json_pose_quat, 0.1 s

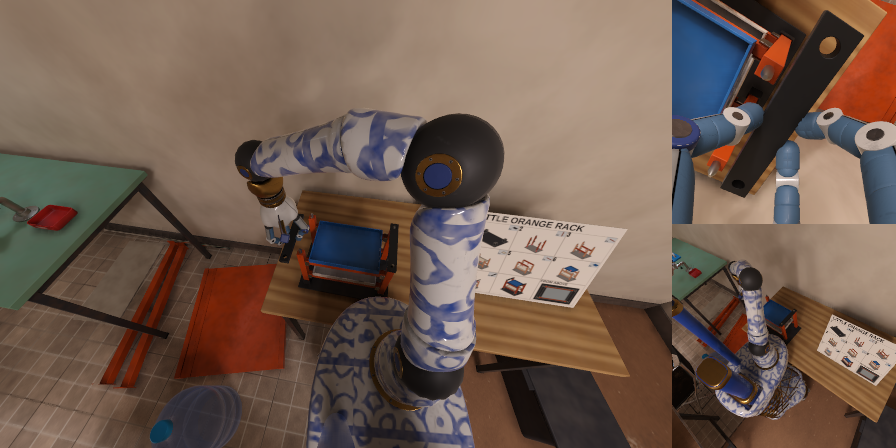R 340 306 1034, -1 -8 -100, 12 99 -8, 22, tips 0 -25 146, 12 11 144, -13 11 143. Base. Camera 13 156 1554, 58 4 -81, 7 -100 0
{"arm": {"position": [0.340, 0.306, 1.034], "rotation": [0.000, -0.060, -0.997, 0.039], "gripper": 0.022, "thumb": [0.000, -0.025, 0.146], "index": [0.012, 0.011, 0.144], "middle": [-0.013, 0.011, 0.143]}, "base": [0.000, 0.000, 0.000]}

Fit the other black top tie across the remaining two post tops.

{"arm": {"position": [0.341, 0.305, 1.034], "rotation": [0.001, -0.060, -0.997, 0.039], "gripper": 0.008, "thumb": [0.000, -0.015, 0.143], "index": [0.008, 0.004, 0.141], "middle": [-0.009, 0.006, 0.141]}}
